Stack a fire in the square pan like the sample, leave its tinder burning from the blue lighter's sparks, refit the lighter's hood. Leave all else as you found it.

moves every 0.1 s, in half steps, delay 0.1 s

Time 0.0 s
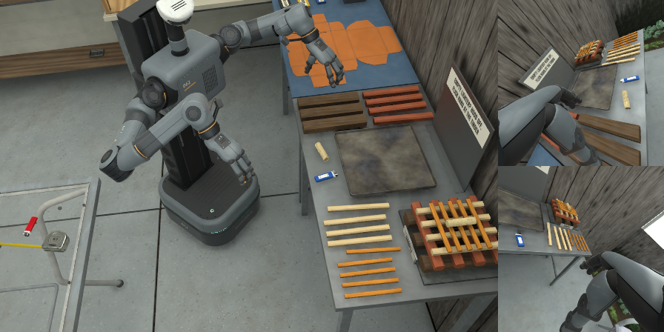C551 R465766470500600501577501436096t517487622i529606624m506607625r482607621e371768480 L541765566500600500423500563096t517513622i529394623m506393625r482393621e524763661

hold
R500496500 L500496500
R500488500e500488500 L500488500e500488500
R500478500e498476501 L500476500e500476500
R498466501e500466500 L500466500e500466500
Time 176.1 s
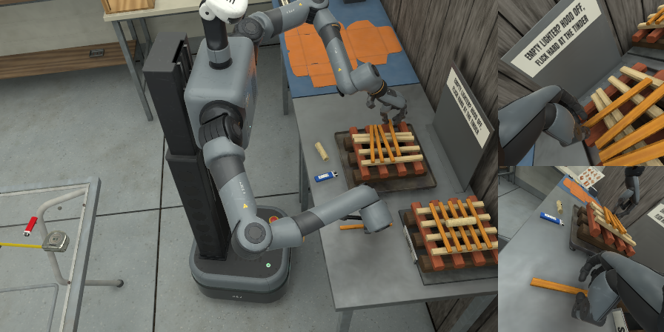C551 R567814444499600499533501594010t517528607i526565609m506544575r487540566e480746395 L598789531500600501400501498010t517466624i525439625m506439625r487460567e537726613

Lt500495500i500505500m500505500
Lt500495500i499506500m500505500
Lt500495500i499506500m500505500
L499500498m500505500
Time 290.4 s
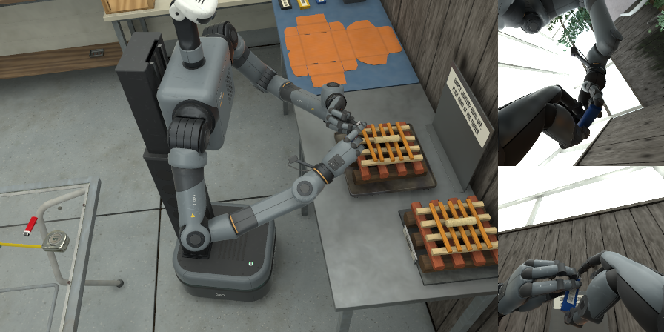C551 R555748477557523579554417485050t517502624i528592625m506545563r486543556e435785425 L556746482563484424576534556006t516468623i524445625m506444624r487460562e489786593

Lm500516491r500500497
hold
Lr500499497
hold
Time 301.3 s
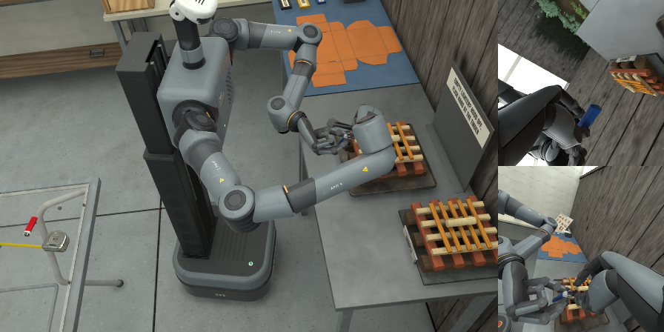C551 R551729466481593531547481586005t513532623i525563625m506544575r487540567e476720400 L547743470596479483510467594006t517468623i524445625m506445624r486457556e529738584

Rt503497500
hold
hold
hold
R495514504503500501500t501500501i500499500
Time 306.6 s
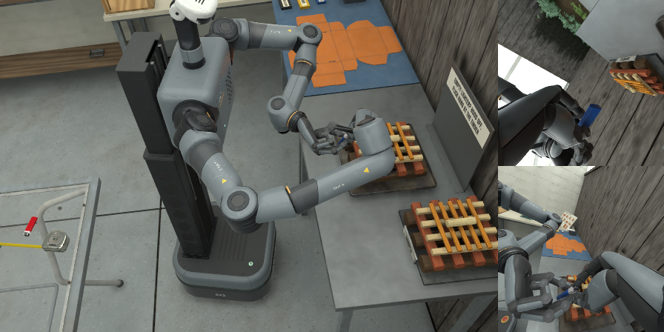C551 R550736468478593528544484588000t516534623i524556624m506544573r487540565e477722401 L547744470596479483510467594006t517468623i524445625m506445625r486457556e529738584

Ri498470483m500500497r500500497
R500500500m500500497r500500497
R502496499t507530486m500500497r500500497
R503492497m500500497r500500497
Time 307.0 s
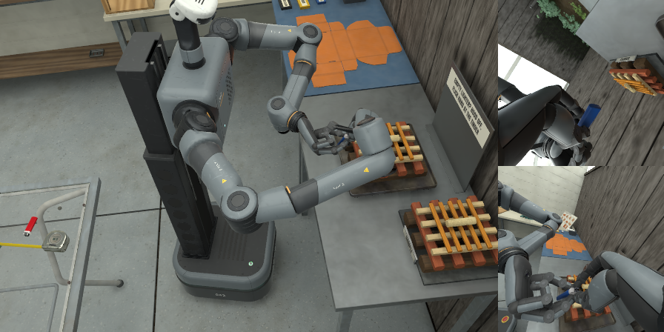C551 R550735468478593528544484588000t514536622i524555624m506544570r487540562e477722401 L547743470596479483510467594006t517468623i524445625m506445625r486457556e529738584

R503488497
R503484497t508529486m500500497r500501497
R505484496 Lm500516490
R505484496m500500497
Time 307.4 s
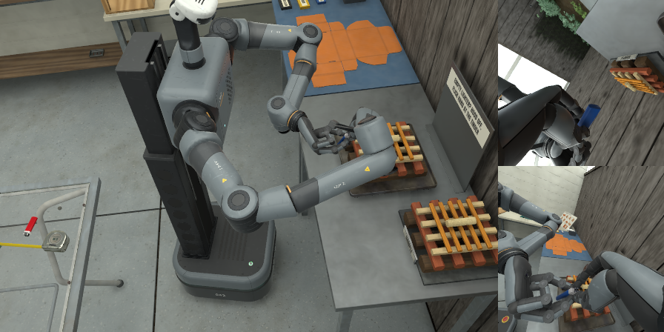C551 R551734468477593528544484588000t514536623i524555624m506544566r487541559e477722401 L547742470596478483509468594006t516468623i524445625m506445625r486457556e529738584

R503484497m500501498r500501499
R503486497
hold
Rt508529486i498469482m500500499r500501499
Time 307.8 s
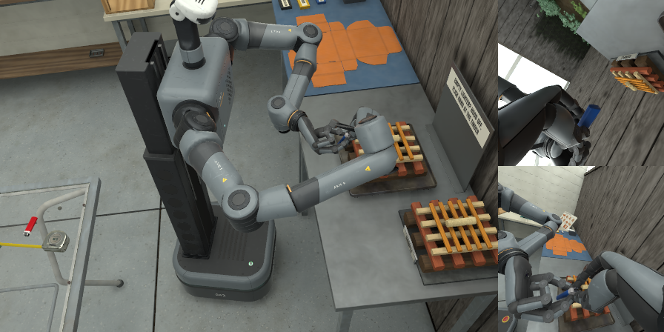C551 R551734468477593528544484588000t514536622i524556624m506545564r487542557e478721401 L547742470596478483510468594006t516468623i524445625m506445625r486457556e529738584

hold
R505484496
R505480496
R503486497t505524489i498475485
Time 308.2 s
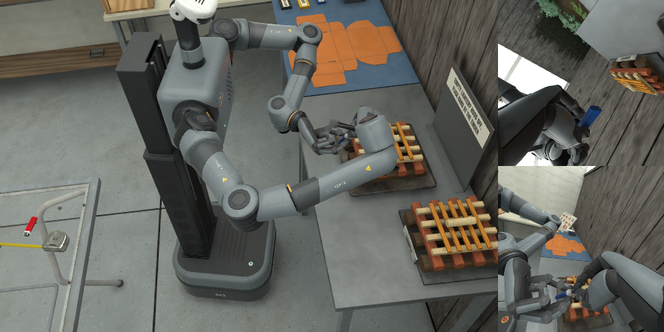C551 R551732467478593528544484588000t515543620i524548622m506545563r486543556e478721401 L547743470596479482510467594006t516468623i524446625m506445624r486457556e529738584

hold
Rt503493504i500507503m500499512r500498510
Rt504493506i500508506
Rt505494505
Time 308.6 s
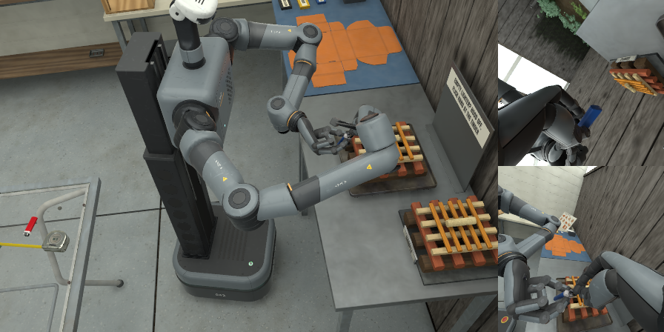C551 R552731467478593528544484588000t512546620i523544621m506543569r487541562e478720401 L547743470596479483510467594006t517468623i524446625m506445624r486457556e529738584

Rt504496502i500504502
R500496500t504493501i501506501
R502490499t502487501i501513502
R502490499t501482502i502519503
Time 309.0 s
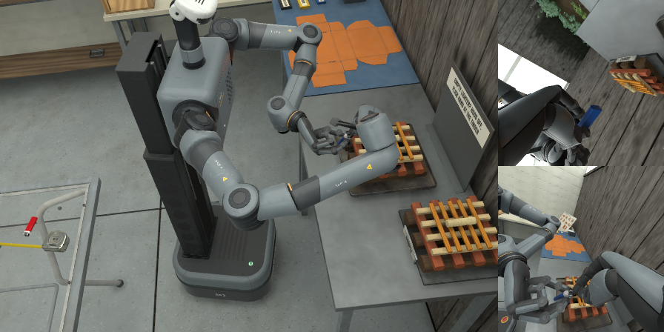C551 R552730467478593528544484588000t512546621i523545622m506543575r487541566e478720401 L547743470596479483510467594006t517468623i524446625m506445624r486457556e529738584

R500494500499500498500t501481503i502520504
R500498500t503488502
hold
Ri500501500
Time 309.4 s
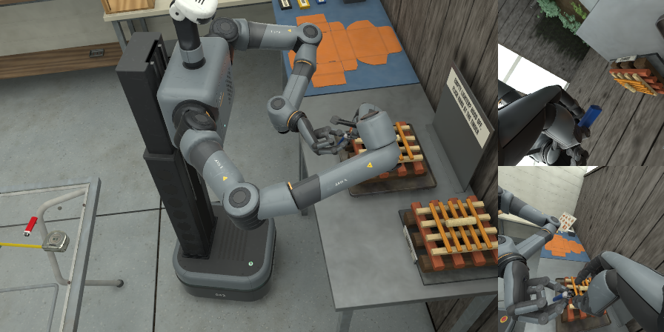C551 R552729467479594528544484588010t515528623i525565625m506544575r487541566e479720402 L547743470596479483510467594006t517468623i524446625m506445624r486457556e529738584

Rt501500500
Rt501501500i500499499
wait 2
R498510501504504500500
R498526501512510501500
R496532502512510501500t501504500i500497500
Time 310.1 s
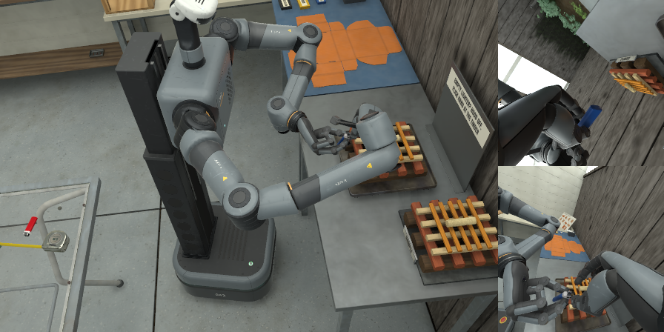C551 R552731467479593531546482587009t516528623i525564624m506544575r487541566e477721400 L547743471596479483510467594006t517468623i524446625m506445624r486457556e529738584

R495530504
R496520506t500504500
R498508505t500504500i500497500
Rt500504500i500497500
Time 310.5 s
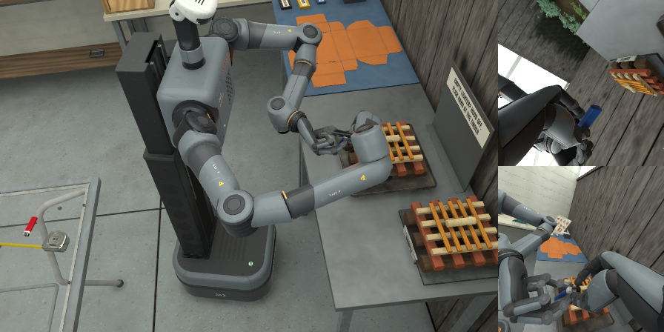C551 R551736468480591535549478584004t517532623i525562624m506544575r487541566e474723399 L547743470596479483510467594006t517468623i524446625m506445624r486457556e529738584

Rt501504500i500497500 Lm500514492
Rt501505500i500501500
Rt501505500
Rt501506499
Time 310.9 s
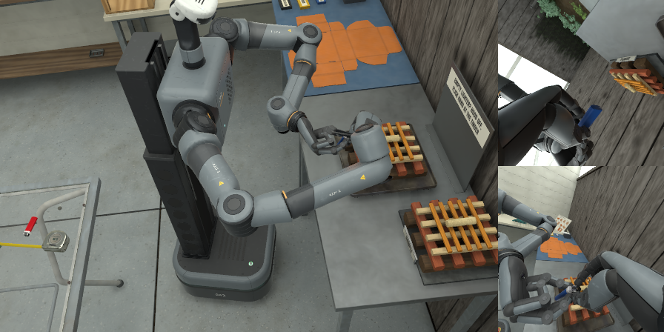C551 R551736468480592535549479585001t516534624i525560625m506544575r487541566e474723399 L547743470596479483510467594006t517468623i524446625m506446624r486457556e529738584

Rt501507499
Rt501506498i500497499
Rt503518493i499485494m500500498r500500498
R498498501t505529487i498474488m500500497r500500497
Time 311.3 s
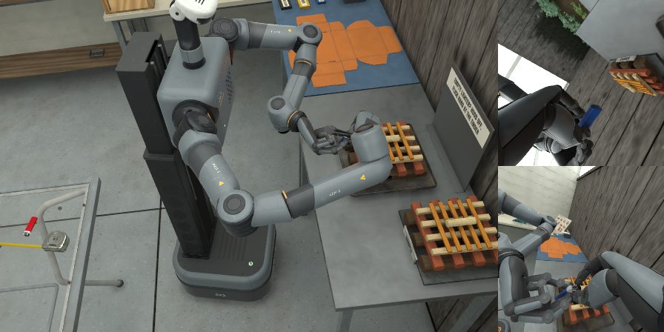C551 R551736468480592535549479585000t516536624i525561624m506544575r487541566e474723399 L547743471596479483510467594006t517468623i524446625m506446624r486457556e529738584

Rt506534483i498471485m500500497
R499498503m500500497r500500497
Rt508531485m500500497r500500497
Rm500500497
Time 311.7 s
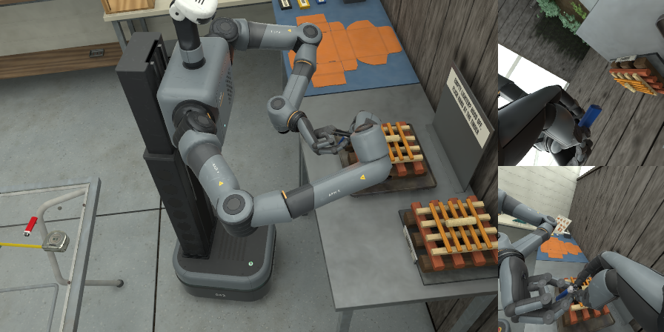C551 R551736468480591535549479585000t513540622i525558624m506544571r487541562e474723399 L547743470596479483509467594006t517469623i524446625m506446624r486457556e529738584

Rm500500497r500500497
hold
Rm500500497r500501497
hold
Rm500500497r500501498
R500496500
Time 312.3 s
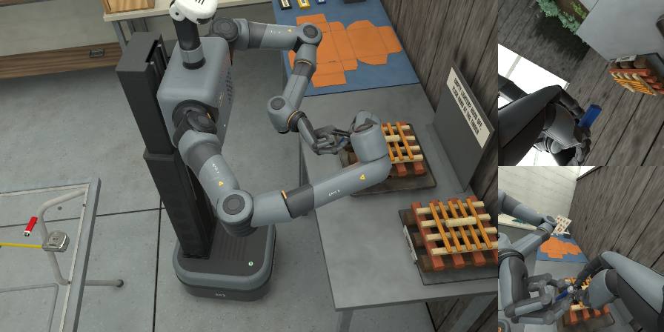C551 R551736468480591535549479584000t513540623i525558624m506544565r487542557e474723399 L547743470596479483509467594006t517469623i524446625m506446624r486457556e529738584

R501490497
R503486497t510531485m500501499r500501499
R505482496
R504478494
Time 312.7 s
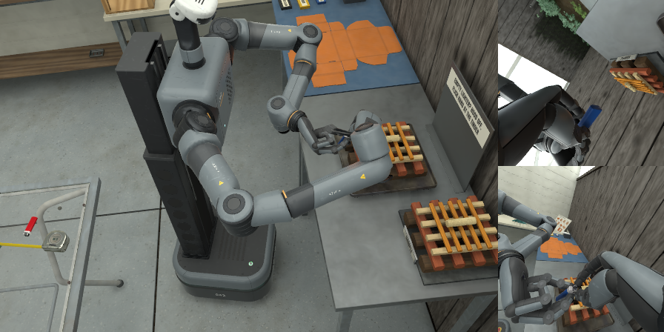C551 R551735468479592535549479585000t514539623i525558624m506544564r486543556e474723399 L547743470596478483509468594006t516469623i524446625m506446624r486457556e529738584

R504476494
R506472493
R504482494t511529485
R501492497t510522491i498479490m500501499
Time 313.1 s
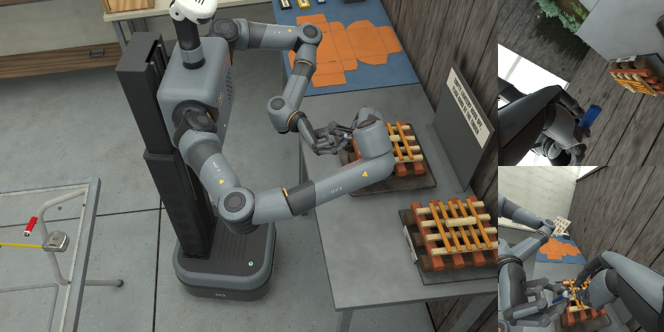C551 R552730466480591535549479584000t512541622i525559624m506545564r486543556e476721400 L547743470596479483510467594006t517469623i524446625m506446624r486457556e529738584

Rt510514495i499486494
R500500500t510512496i499487495
hold
Rt506513495i499487495
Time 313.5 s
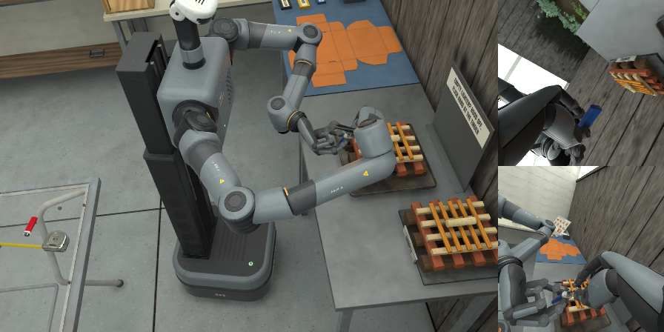C551 R552730466480591535549479585000t517538623i525560624m506546563r486543556e476721400 L547743470596479483510467594006t517469623i524446625m506446624r486457556e529738584

R500496500t504512496i499488496
R502492499t503512496i499489496
R502492499t503511497i499490497
hold
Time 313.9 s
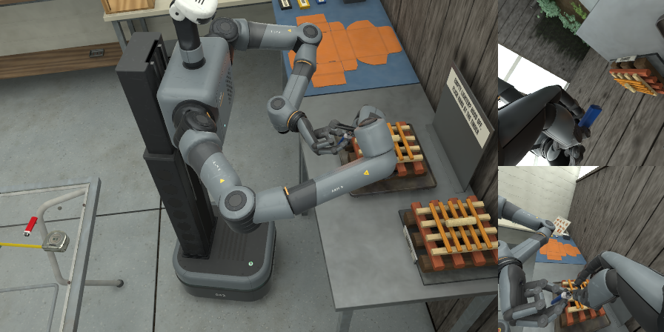C551 R552729466480591535549479585000t517538623i525560624m506546563r486543556e476721400 L547743470596479483510467594006t517469623i524446625m506446624r486457556e529738584

R500500500t503510497i499491497
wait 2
Rt502509497
L502502504506500499500
L509506514525502502500
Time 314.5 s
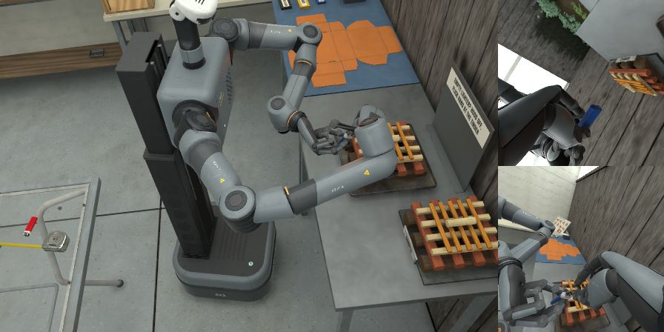C551 R553729466480591535549479585000t517538624i525560625m506546563r486543556e476721400 L547743470596479482510467594006t517469623i524446625m506446624r486457556e529738584

L518512525546502503500t506468486m500513493
Ri499492497 L523516531556502503500
L525518530559502504500
Re502500499 L525516530561502503500e501414506
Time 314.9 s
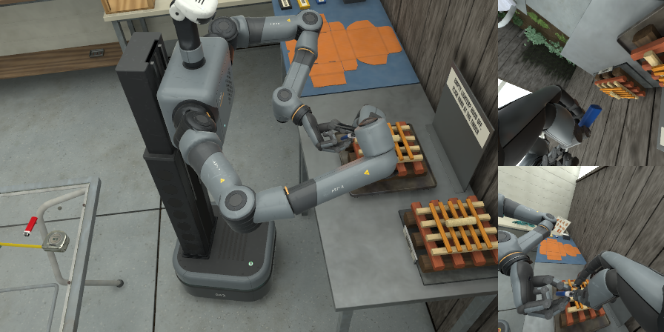C551 R552729466480591535549479585000t517538624i525560624m506546563r486543556e476721400 L551747475596487475512438577006t517468623i524446625m506446624r486457556e530728588

L525516530561502503500
L525516530562502505500
L525516530562502505500
L525518530562500505500
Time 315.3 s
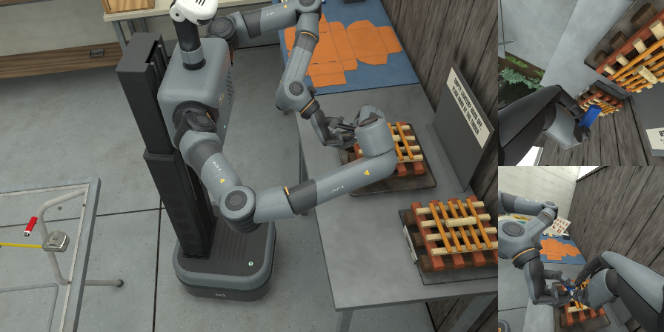C551 R553729466480591535549479585000t517538624i525560624m506546563r486543556e476721400 L557750482595501470514410542006t517468623i524446625m506446624r486457556e529711588

L525518530562500505500
L524516529562502505500
L524518529562502505500
L524518529561500503500
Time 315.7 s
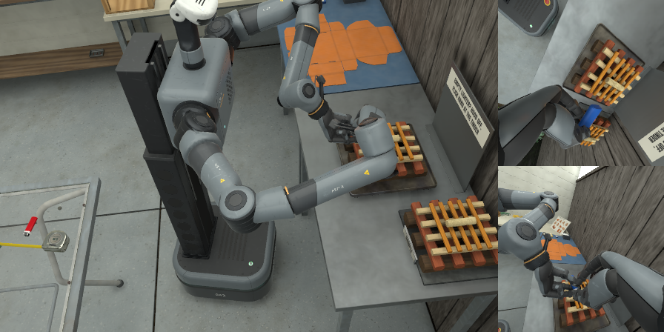C551 R552729466480592535549479585000t517538624i525560624m506546563r486543556e476721400 L563755489595518474517402492006t517468623i524446625m506446624r486457556e528697580

L524518529561502503500
L524518529561502503500
Rt501509497 L526518528561502503500
L525516526561502503500
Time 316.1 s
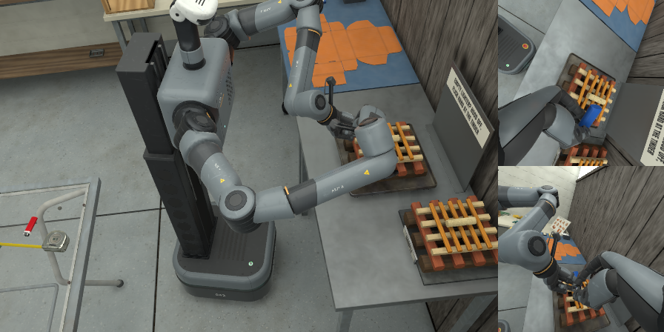C551 R552729466480592535549479585000t517538624i525560624m506546563r486543556e476721400 L567759495594528482517413454006t517468623i524446625m506446624r486457556e527694572

L523518527561500503500
L523518527561500503500e494502439
L525520526561502503500e493506442
L525518526561502503500t504468486
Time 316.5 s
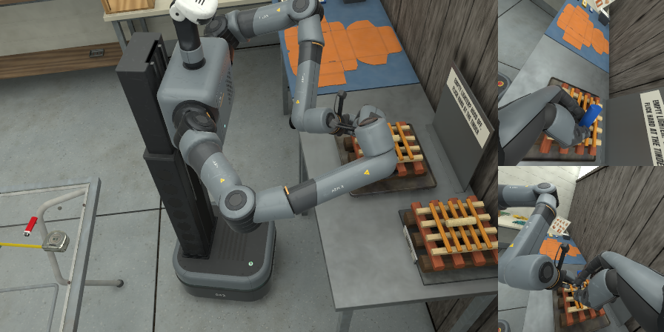C551 R553729466480591535549479585000t516538623i525560624m506546563r486543556e476720400 L574764502593536497518448417006t517468623i524446625m506446624r486457556e525694556

L523520527561502503500e488516441
L525520526560502501500e479508435
L522522525555502501500e481516440
L518528520545502501500
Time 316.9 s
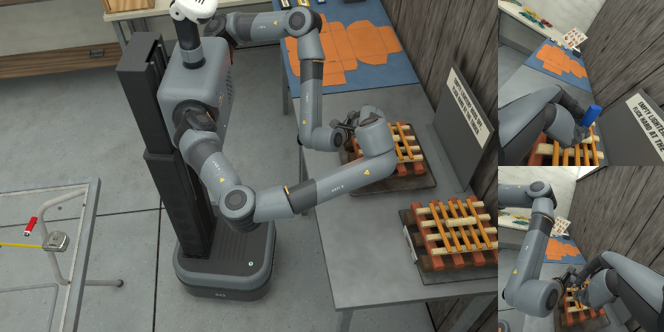C551 R553729466480592535549479585000t515538623i525560624m506546563r486543556e476720400 L578768507593536511517484403006t517468623i524446625m506445624r486457556e523697546

L511530515529502502500
L506520508513500500500
hold
L498498501500500500500
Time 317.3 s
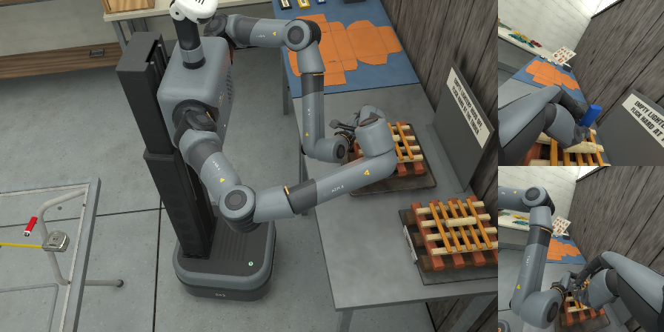C551 R553729466480591535549479585000t515538623i525560624m506546563r486543556e476720400 L581772510592534517517503401006t517468623i524446625m506445624r486457556e522703540

L497498499
L500502500498502501500
R500500500 L503516501495510503500
L503524501493514503500
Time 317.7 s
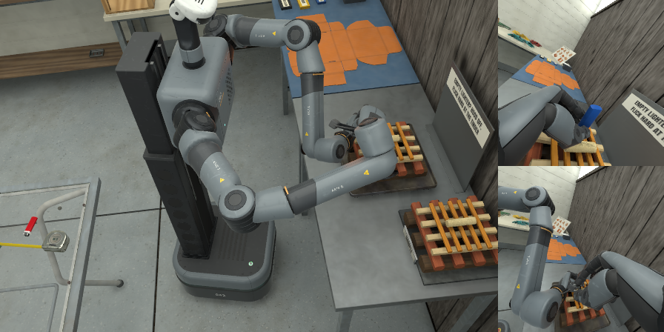C551 R552729466480591535549479585000t515538623i525560624m506546563r486543556e476720400 L581773510593535515515502401006t517468623i524446625m506445624r486457556e522702540

L501526502494510501500
L500522500
L500518500
L500514500
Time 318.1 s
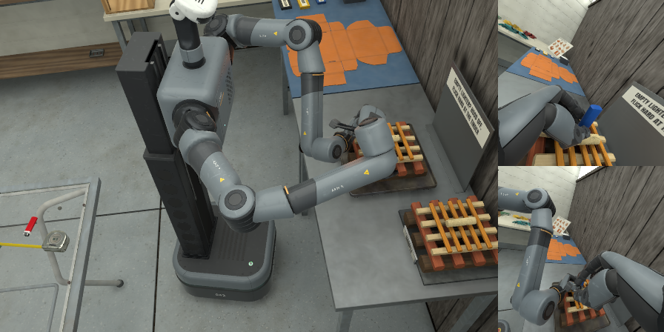C551 R552729466480592535549479585000t515538623i525560624m506546563r486543556e476720400 L581778510593535508509499400006t517468623i524446625m506445624r486457556e523704542

L500512500501500502500
hold
hold
Rt503508498i499491497
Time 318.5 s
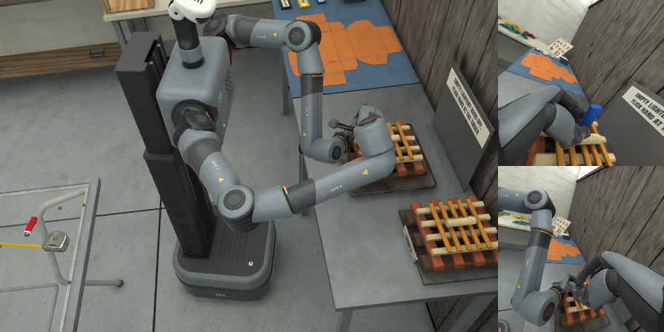C551 R552729466480592535549479585000t515538623i525560624m506546563r486543556e476720400 L581778510593535509510499400006t517468623i524446625m506446624r486457556e523704541

L500512500
hold
L519514502
L571514505
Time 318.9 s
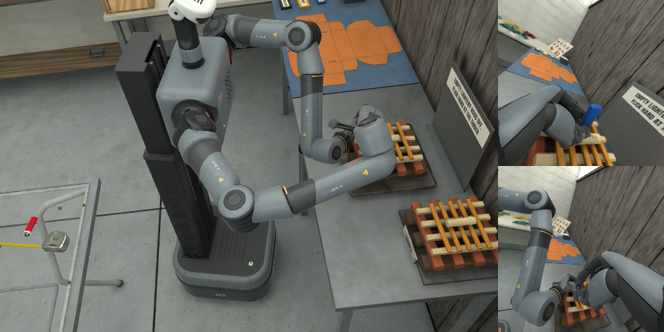C551 R552728466480592535549479585000t516538624i525560624m506546563r486543556e476720400 L582778510593535509510499400006t518468623i524446625m506446624r486457556e523705541

L603514508e514546516
L574514508e511536515
L529506506e507514510
L505480502m500511495e502484510
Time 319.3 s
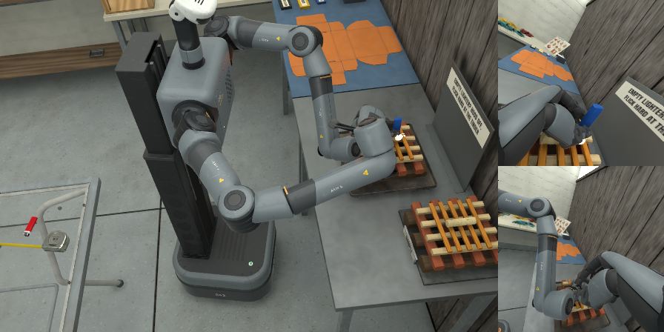C551 R552729466480592535549479585000t516538624i525560624m506546563r486543556e476721400 L596778511593535509510499400006t518468623i524446625m506446623r486457556e525710543

L497456497e499466512
L485440487e494456505
L472444478t504468486m500513493
L464454470
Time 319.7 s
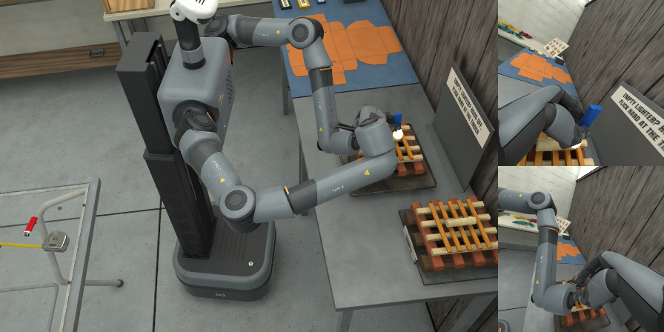C551 R553729466480591535549479585000t516538624i525560624m506546563r486543556e476720400 L593768508593536508509499400006t517468623i524446625m506445625r486457556e524702545

L466468474
L480486485
hold
hold
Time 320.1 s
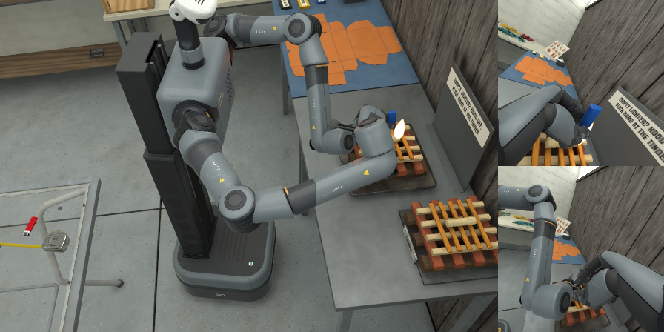C551 R552729466480591535549479585000t516538624i525560624m506546563r486543556e476720400 L588764505593536509509499400006t516468623i524446625m506445624r486457556e523700543

hold
L500500500
L499498498
R501492493509504500500 L497484497496500500500
R502480486521506502500 L493464494487500500500
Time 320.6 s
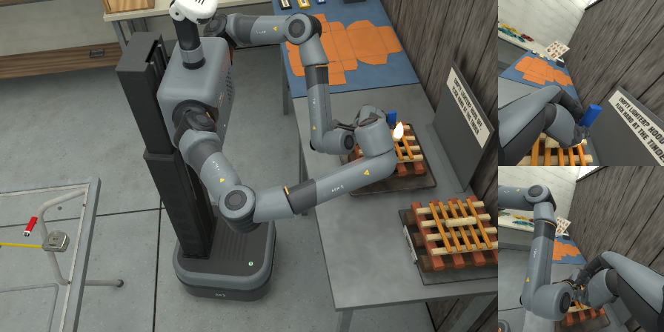C551 R552729466480591536549478584000t516538624i525560624m506546563r486543556e475721400 L588763504593536509510499400006t516468623i524446625m506445624r486457556e522699544

R502474479528508503500 L485460491471498500500
R501472478530508504500 L475470483455498499500
R503472477532508503500 L471480480446498498500
R503472479531508501500 L471486480444498497500e505476544
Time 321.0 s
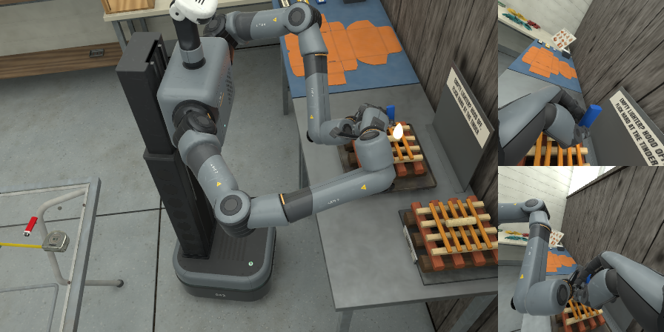C551 R553722462481582555554462575000t516538624i525560624m506546563r486543556e472724398 L584756501593536500510474404006t516468623i524446625m506445624r486457556e523693552

R504476480529508502500t503510497i499490496m500499501 L471490480442496498500e505482544
R502476481528508503500t502508497i499491497 L470490478443498500500e506488546
R501484488521506502500 L470490478445498499500
L471490480445498499500
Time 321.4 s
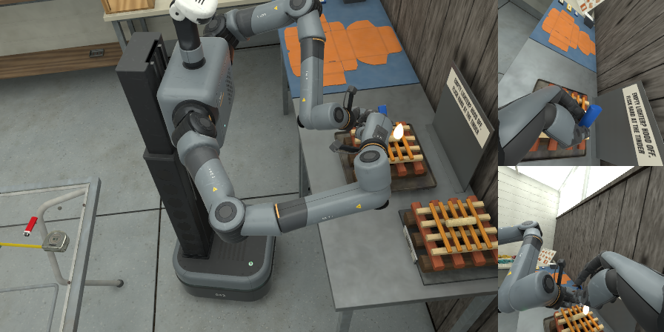C551 R554717458484569570559450563000t516538624i525560624m506545563r486543556e469728397 L579754497594533488511440420006t516468623i524446625m506445624r486457556e524690559

L471492480442498498500
Rt503509498 L471492480442498498500
R500500500 L470492478445498499500
L472490478445498499500
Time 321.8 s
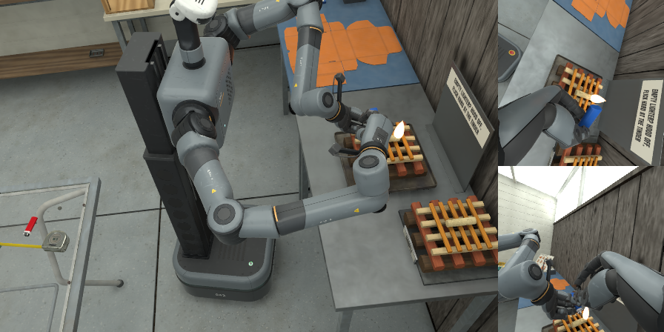C551 R554716458484566573559447561000t516537624i525559624m506545564r486543556e468728397 L572752491594523477512410457006t516468623i524446625m506445624r486457556e526691573

L469492477442498498500
L470492478442498498500
L470492478444498497500
L472492478444498497500
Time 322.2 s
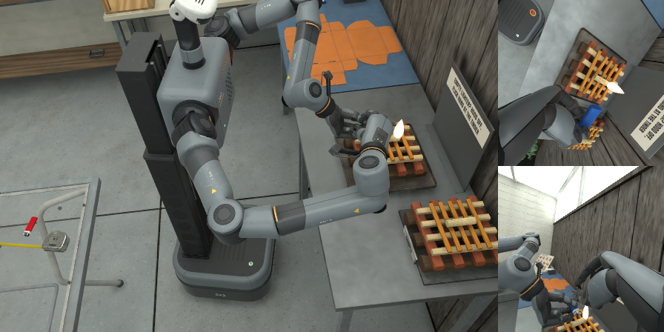C551 R554716458484566573559447561000t516538624i525560624m506545564r486543556e468728397 L565749486595511471511401499006t516468623i524446625m506445624r486457556e528697582

L471492476444500497500
L471492476445498499500e507546525
L469492477443498500500e507552519
L469492477442498498500
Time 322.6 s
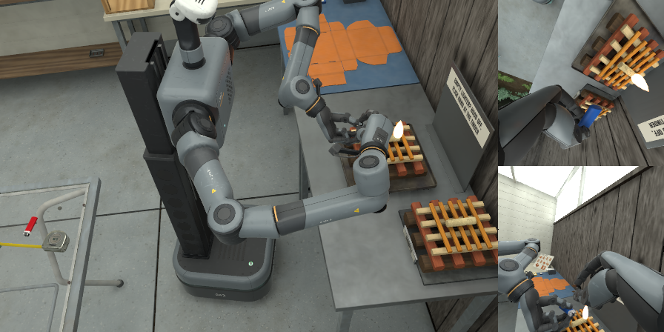C551 R554716458484566573559447561000t516538624i525560624m506545564r486543556e468728397 L560748482596499471510407535006t516468623i524446625m506445624r486457556e529705586

L469492477443498496500
L470492474443498496500
L470492474444498497500
L470492474444498497500
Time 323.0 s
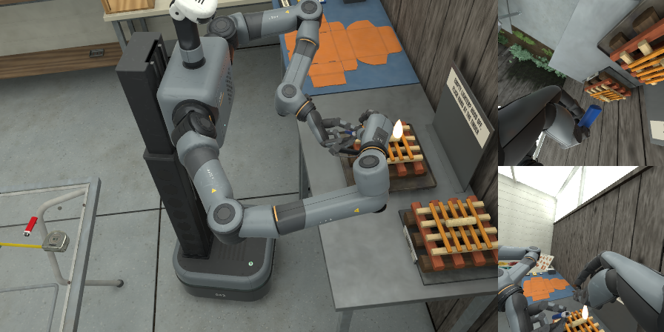C551 R554716458484567573559447561000t516538624i525560624m506545564r486543556e468728397 L552745476596485476508434574006t516468623i524446625m506445624r486457556e530724587

R496514506 L473492475447498496500
R492532512 L477494478453498498500e495560480
R489546518 L485496487469500499500e495536485
R488554521 L493498494488500497500e499510494
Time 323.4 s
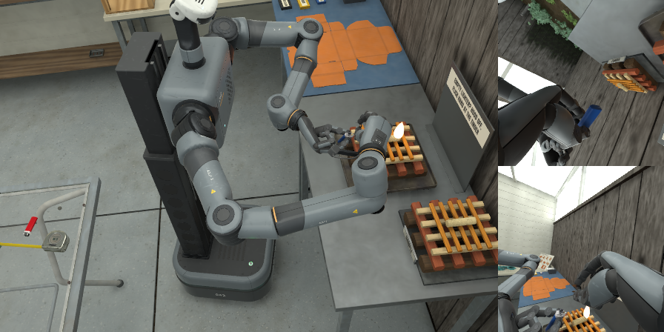C551 R553721460484566573559447561000t516538624i525560624m506545564r486543556e466731396 L547743471596477485506465593006t516468623i524446625m506445624r486457556e529736583

R490552520 Le501498497
R490546518
R492530512
hold
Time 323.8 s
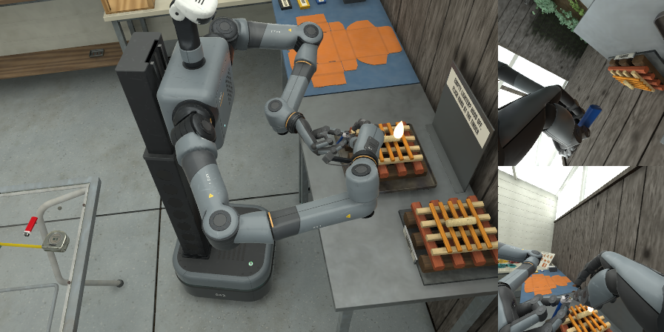C551 R551730463484566573559447561000t516538624i525560624m506545564r486543556e464734396 L546743471596476486506467594006t516468623i524446625m506445625r486457556e529736582

hold
Lt506468486
hold
R498504501498490492500
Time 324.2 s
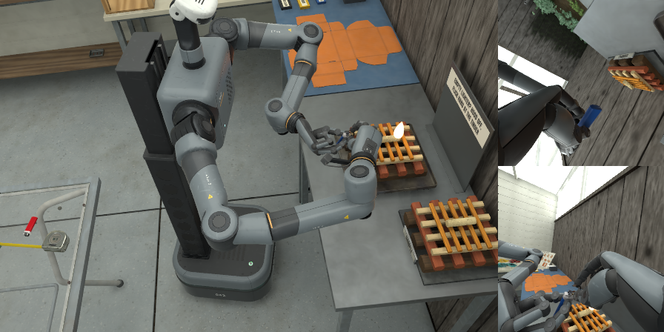C551 R551732464484566573560447561000t516538624i525560624m506545564r486543556e463734396 L546743471596476485506467594006t517468623i524446625m506445624r486457556e529736582

R497510503499478483500
R499510507500478485500
R501508511
R499506512499498498500
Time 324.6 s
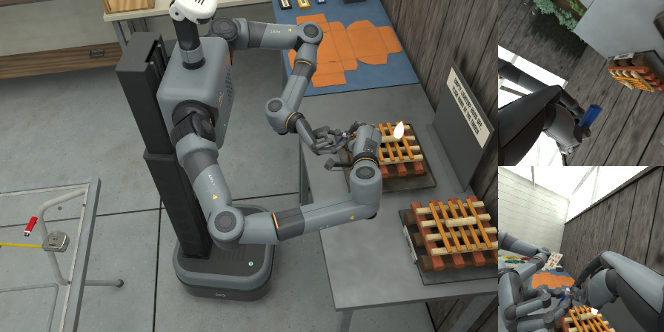C551 R550734465482568571547443567000t516538624i525560624m506545564r486543556e467737398 L546743471596476486506467594006t517468623i524446625m506445624r486457556e529736582

R496504511
R496502511488498499500
R501498513475496498500
R504498514466494498500
